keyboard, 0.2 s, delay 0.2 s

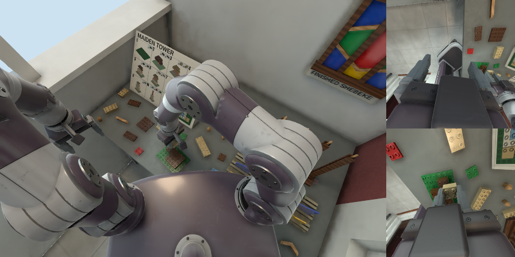R -83 708 313, 0 100 0, 71 -1 71, 30. L -361 560 254, 1 100 0, 78 -1 62, 94. Base. Camera 781, 0 88 47, 100 0 0

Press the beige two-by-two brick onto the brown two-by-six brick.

R> a1 f1 x30
